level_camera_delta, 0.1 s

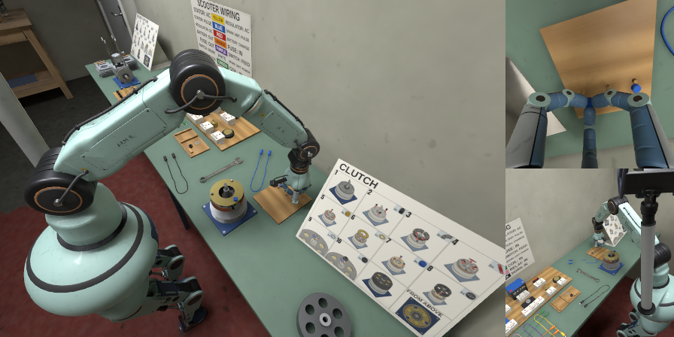R 141 699 516, 0 100 0, 12 0 99, 8, tips 0 -13 132, 10 6 132, -11 6 132. Base. Camera 736, -1 73 68, 100 2 0

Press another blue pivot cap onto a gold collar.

R462478501500497500492t500505497i493496495m507496494 B500500500
